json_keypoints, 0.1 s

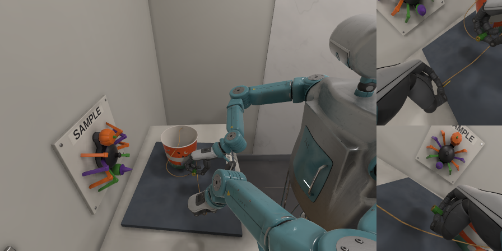R 549 -22 89, 35 16 -92, 94 -6 35, 0, tips 18 33 106, 18 59 108, 7 32 87. L 488 158 97, -21 -18 -96, -98 0 21, 0, tips 19 -38 106, 20 -51 108, 6 -45 64. Base. Camera 462 533 686, 14 -83 -54, -99 -12 -7
{"right": {"points": [506.8, -40.6, 199.6, 539.9, -20.9, 85.6, 558.6, -22.2, 92.5], "thumb": [17.9, 33.2, 106.4], "index": [18.2, 58.7, 107.7], "middle": [6.9, 32.1, 86.6]}, "left": {"points": [513.1, 179.8, 212.6, 478.4, 158.5, 99.3, 497.9, 158.4, 95.1], "thumb": [18.5, -37.7, 106.4], "index": [20.0, -51.0, 107.7], "middle": [6.3, -44.6, 64.3]}, "base": [0.0, 0.0, 0.000]}

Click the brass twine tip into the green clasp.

{"right": {"thumb": [19.7, 50.5, 95.2], "index": [22.3, 40.7, 96.9], "middle": [5.9, 32.1, 87.7]}, "left": {"points": [517.5, 172.3, 213.9, 482.7, 153.0, 100.2, 502.2, 153.0, 96.0], "thumb": [19.7, -41.7, 104.5], "index": [20.3, -47.5, 105.4], "middle": [6.3, -44.6, 64.1]}}
